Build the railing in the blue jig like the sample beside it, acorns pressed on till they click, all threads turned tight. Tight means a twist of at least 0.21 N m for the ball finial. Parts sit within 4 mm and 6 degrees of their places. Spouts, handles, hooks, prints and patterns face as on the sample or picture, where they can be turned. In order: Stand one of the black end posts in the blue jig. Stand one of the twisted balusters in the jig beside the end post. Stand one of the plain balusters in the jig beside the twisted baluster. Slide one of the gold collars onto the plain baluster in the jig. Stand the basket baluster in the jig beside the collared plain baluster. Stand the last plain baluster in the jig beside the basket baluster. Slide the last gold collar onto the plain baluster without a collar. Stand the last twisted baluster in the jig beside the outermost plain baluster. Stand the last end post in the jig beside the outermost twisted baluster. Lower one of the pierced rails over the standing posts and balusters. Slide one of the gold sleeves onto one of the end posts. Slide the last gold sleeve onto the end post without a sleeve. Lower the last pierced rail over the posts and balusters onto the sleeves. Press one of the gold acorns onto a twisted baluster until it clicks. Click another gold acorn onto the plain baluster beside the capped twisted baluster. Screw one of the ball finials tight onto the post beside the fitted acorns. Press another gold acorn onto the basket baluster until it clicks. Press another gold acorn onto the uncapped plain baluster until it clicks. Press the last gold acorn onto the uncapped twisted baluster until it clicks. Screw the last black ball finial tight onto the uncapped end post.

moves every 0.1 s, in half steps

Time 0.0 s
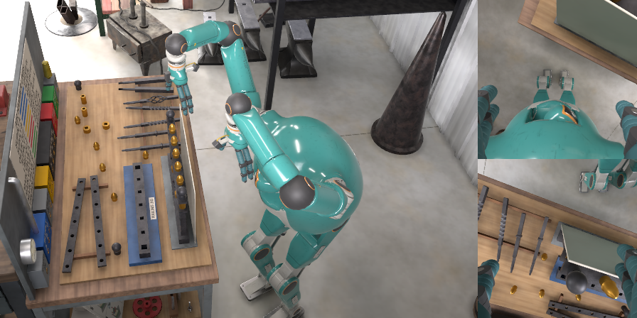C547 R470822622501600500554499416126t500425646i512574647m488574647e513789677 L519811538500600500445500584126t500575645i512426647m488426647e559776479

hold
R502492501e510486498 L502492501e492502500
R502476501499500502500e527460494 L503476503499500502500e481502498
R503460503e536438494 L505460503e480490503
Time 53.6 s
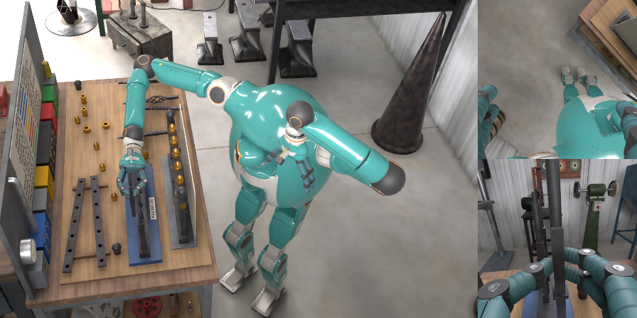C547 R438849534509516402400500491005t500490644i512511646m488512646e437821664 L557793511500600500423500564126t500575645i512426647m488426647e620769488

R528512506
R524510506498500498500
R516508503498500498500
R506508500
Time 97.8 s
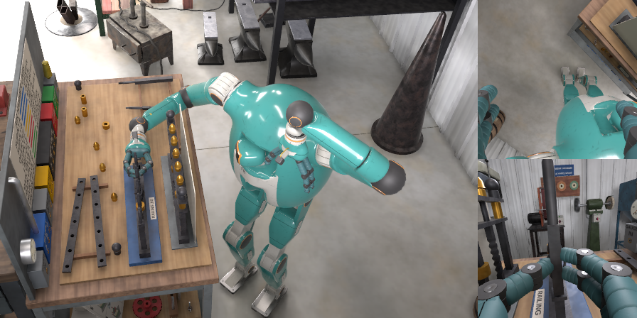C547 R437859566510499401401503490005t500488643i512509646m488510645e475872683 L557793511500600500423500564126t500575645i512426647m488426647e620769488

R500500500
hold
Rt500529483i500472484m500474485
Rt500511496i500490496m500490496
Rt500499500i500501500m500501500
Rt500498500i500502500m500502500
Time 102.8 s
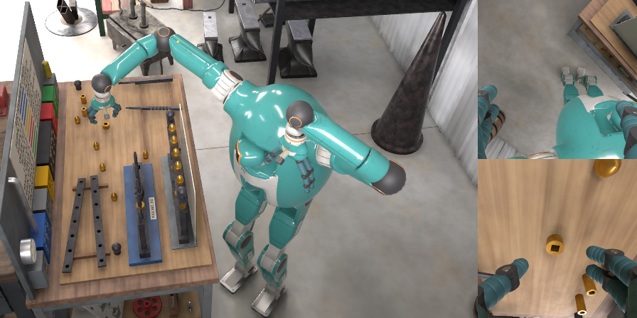C547 R392878653488595528408499462064t500459645i512540646m488540647e453803686 L557793511500600500423500564126t500575645i512426647m488426647e620769488

R494526524516498505500e493500491
R497518510e494508496
R500508502502500500500e498502498
hold
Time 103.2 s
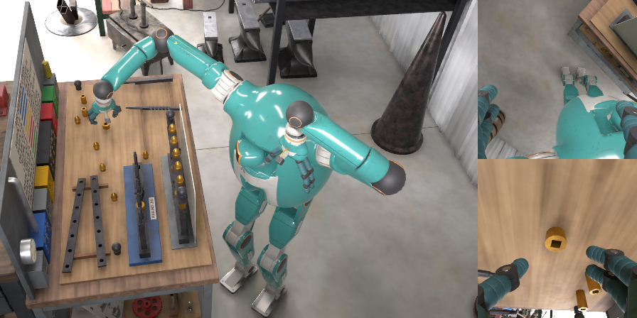C547 R391882657486593535408500461064t500459645i512540646m488540647e452803685 L557793511500600500423500564126t500575645i512426647m488426647e620769488

hold
hold
R502520500500498500500t500504500i500496500m500496500
R502540500t500512500i500488500m500488500
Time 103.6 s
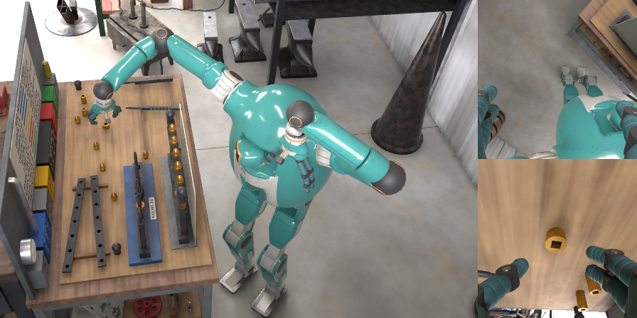C547 R392882657485593535408500461064t500459645i512540646m488540647e451803684 L557793511500600500423500564126t500575645i512426647m488426647e620769488

R500544500t500512500m500488500
R500536500t500512500i500488500m500488500
R500524498t500512500i500488500m500488500
R500514500t500512500i500488500m500488500
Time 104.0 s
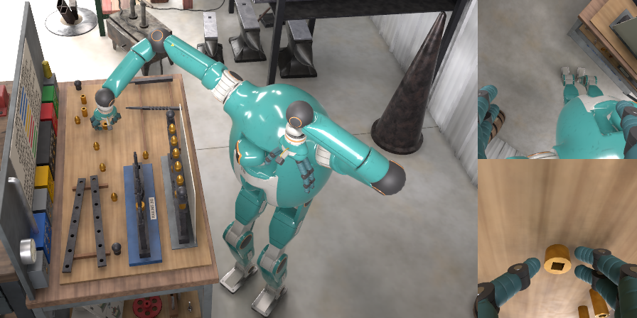C547 R392892657485593535408500460034t500474645i512525646m488525647e449801680 L557793511500600500423500564126t500575645i512426647m488426647e620769488

R498506500t500505499i500496499m500496499
R502506502t500519492i500484495m500485495
Rt500533482i500474489m500473488
Rt500539474i500467485m500466483
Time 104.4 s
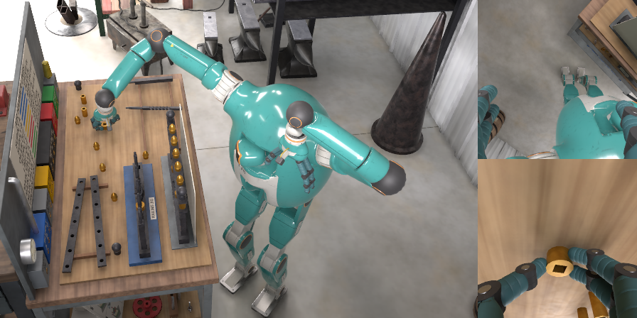C547 R391892656485593534408500460020t500482644i512519645m488520646e449800679 L557793510500600500423500564126t500575645i512426647m488426647e620769488

Rt500539474i500468485m500466482
R502502502m500465482
hold
R502500502i500468484
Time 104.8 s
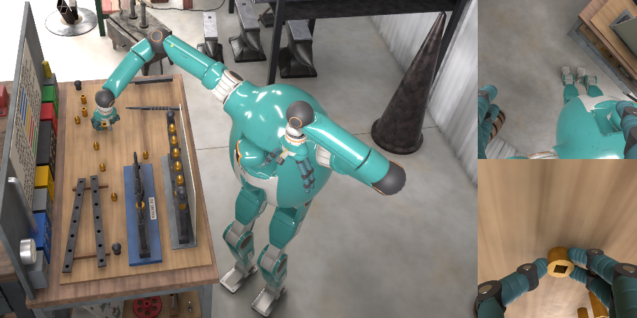C547 R392892656485593534408500460019t500483643i512519645m488520646e449800679 L557793511500600500423500564126t500575645i512426647m488426647e620769488

R502492502
R502480500t500536477i500469486m500466483
R500462500t500531482i500473489m500470486
R500448500t500527486i500477491m500474489
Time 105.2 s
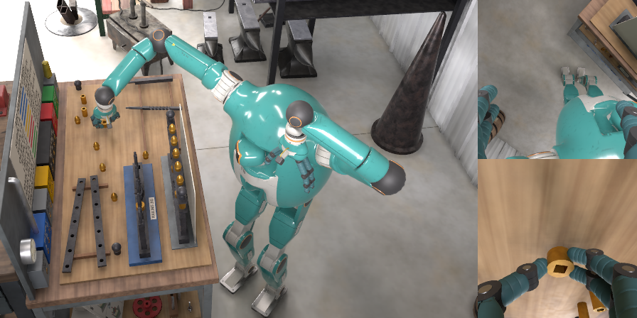C547 R392889657485593534408500460019t500483643i512519645m488520646e451802683 L557793511500600500423500564126t500575645i512426647m488426647e620769488

R502446500t500531483i500474489m500471487
R502454500t500534479i500471486m500468484
R500474500t500537476i500468484m500465482
Rt500537477i500469485
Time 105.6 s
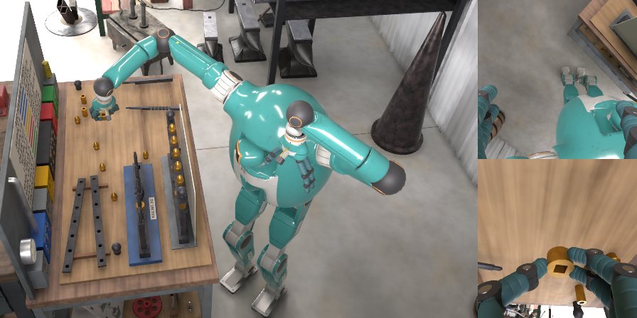C547 R392878657485593534408500460019t500483644i512519645m488520646e453805687 L557793511500600500423500564126t500575645i512426647m488426647e620769488

Rt500536477m500466482
hold
R500498500
R502496496500504500500t500535478i500470485m500467483
R505494490500510500500
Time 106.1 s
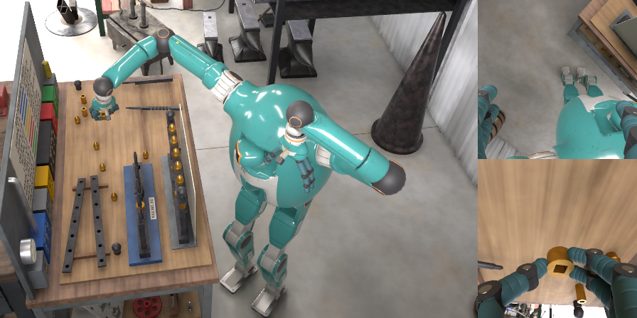C547 R392878656485593535408500461019t500483644i512518645m488520646e453805686 L557793511500600500423500564126t500575645i512426647m488426647e620769488

R508488481500518500500
R510482471500524500500
R515478463500530502500
R517474461500536502500
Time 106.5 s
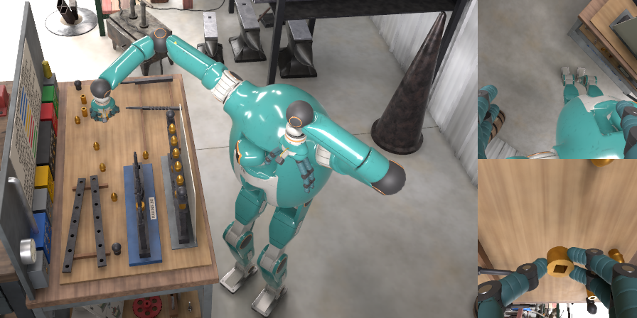C547 R394875652490593536403500475019t500483644i512518645m488520646e450801681 L557793511500600500423500564126t500575645i512426647m488426647e620769488

R519474459500538500500
R517474459500536500500
R517474459500536500500
R519474459500538500500
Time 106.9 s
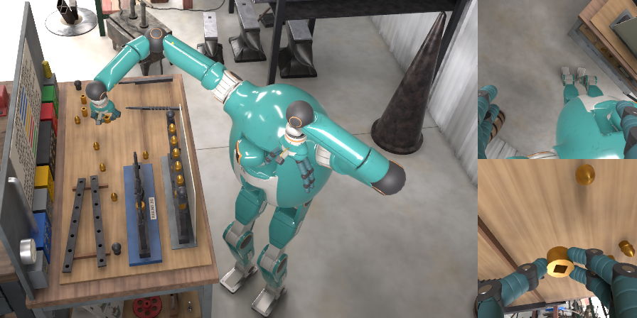C547 R399869642502592538400500506019t500483644i512518645m488520646e446795673 L557793511500600500423500564126t500575645i512426647m488426647e620769488

R517474459500538502500
R517472459500538502500
R517472461500536500500
R517474461500536500500
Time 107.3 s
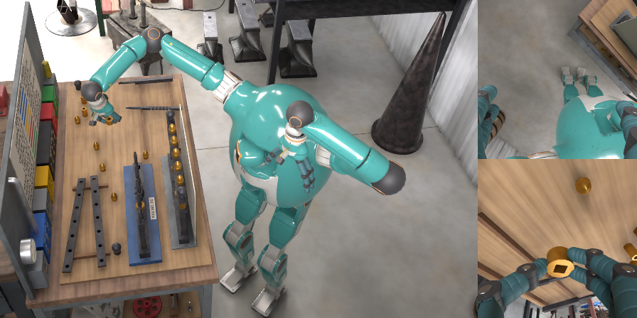C547 R403863633512592536406499534019t500483644i512518645m488520646e445790666 L557793511500600500423500564126t500575645i512426647m488426647e620769488

R517474461500538500500
R519474459500538500500
R519474459500536502500
R517474461500536502500
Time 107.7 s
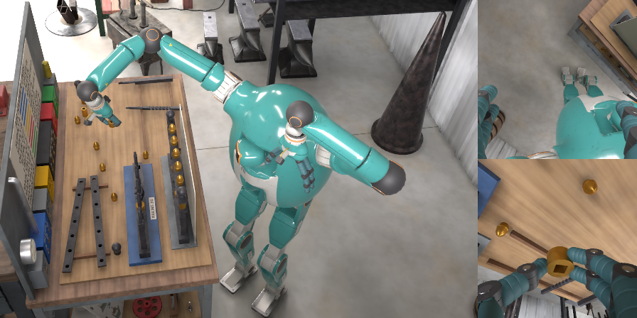C547 R407857624521592532419498559019t500483644i512518645m488520646e444786660 L557793511500600500423500564126t500575645i512426647m488426647e620769488

R517474461500538500500
R519474461500538500500
R519474461500536500500e497494486
R519474461500536500500e499496490
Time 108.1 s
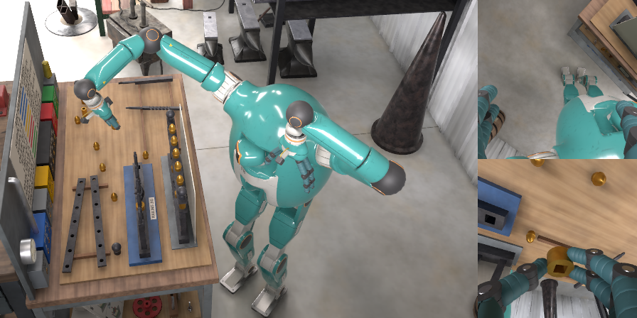C547 R411851616529592525439498579019t500483644i512518645m488520646e444784656 L557793511500600500423500564126t500575645i512426647m488426647e620769488

R517474461500538500500t500535479m500466482
R517474461500538502500
R519474461502536502500
R519474461500536500500
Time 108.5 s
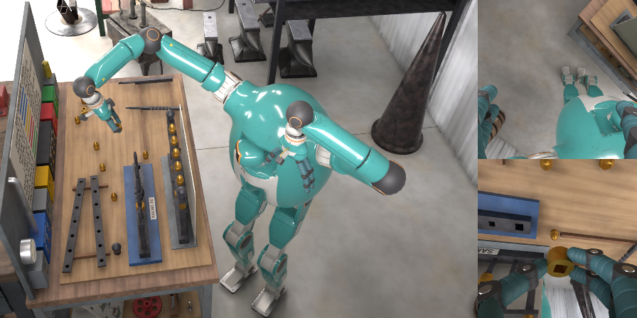C547 R416846607534592517464496593019t500483644i512518645m488519646e444782653 L557793511500600500423500564126t500575645i512426647m488426647e620769488

R519474461500538500500
R517474463500538500500
R519474463500536500500
R519474461500538500500
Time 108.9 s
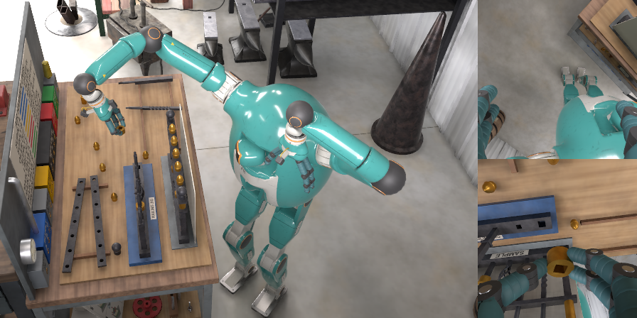C547 R420840598538592507491496600019t500483644i512518645m488519646e445780652 L557793511500600500423500564126t500575645i512426647m488426647e620769488

R519474461500538500500
R519474461500536502500
R519474461500536502500
R519474461500538500500
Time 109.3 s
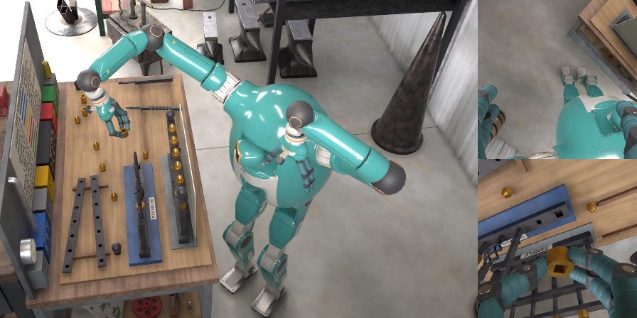C547 R424834590537593496519496598019t500483644i512518645m488519646e446778652 L557793511500600500423500564126t500575645i512426647m488426647e620769488

R519474461500538500500
R519474461500538500500
R519472461500538500500e504496504
R521472461500536500500t500534480
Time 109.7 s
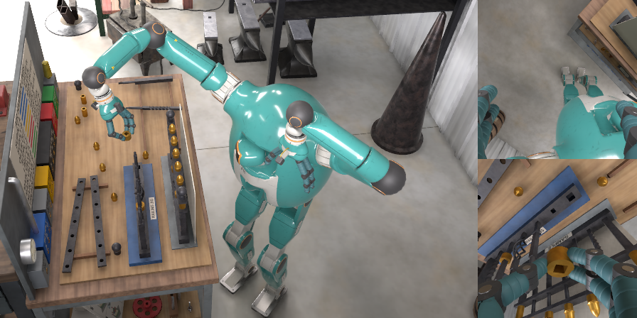C547 R428828581535593486547495588019t500483644i512518645m488519646e447776652 L557793511500600500423500564126t500575645i512426647m488426647e620769488

R521474461500536500500
R519474459500538502500
R519474461500538502500
R519472461500538500500
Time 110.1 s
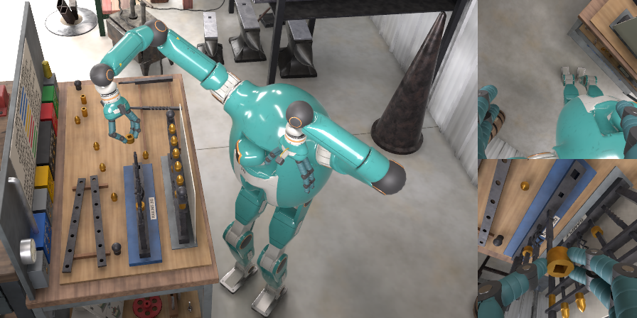C547 R433823572529593478569496572019t500483644i512518645m488519646e449773652 L557793511500600500423500564126t500575645i512426647m488426647e620769488

R521474461500536500500
R519480463500534500500
R514490471500528500500
R512498479500520500500
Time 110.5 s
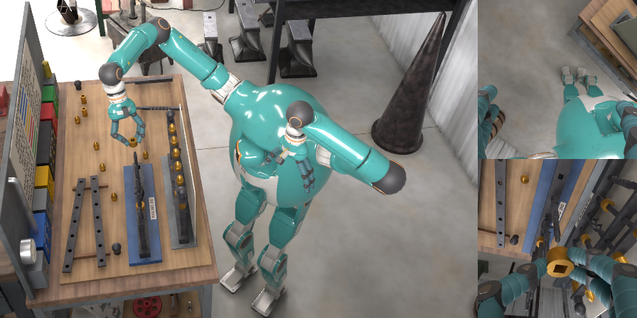C547 R436819565523593472584495554019t500483644i512518645m488519646e451769650 L557793511500600500423500564126t500575645i512426647m488426647e620769488

R507506488498512500500
R502510496
R498506500500502500500
R500502500
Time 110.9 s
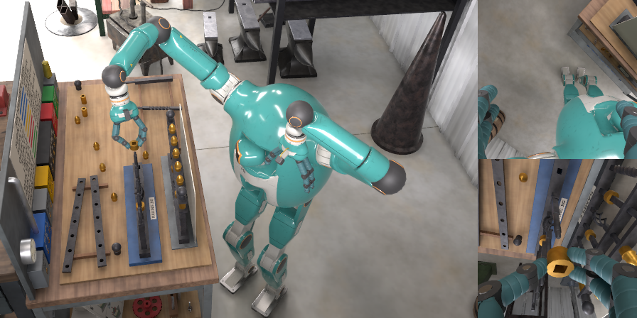C547 R437820563521593470588495547019t500483644i512518645m488519646e451769650 L557793511500600500423500564126t500575645i512426647m488426647e620769488

hold
hold
R498508504
R498518506
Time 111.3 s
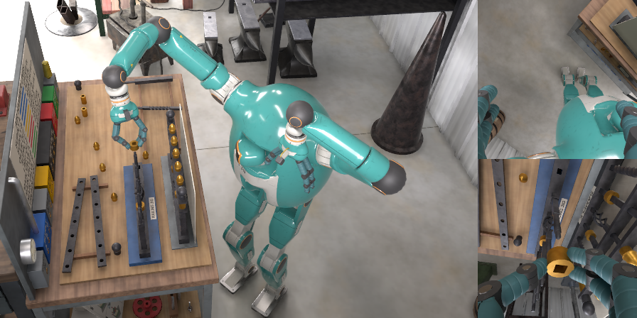C547 R437820563521593470588495547019t500483644i512518645m488519646e451769650 L557793511500600500423500564126t500575645i512426647m488426647e620769488

R500524506500502500500
R500522506
R500518504
R498518502
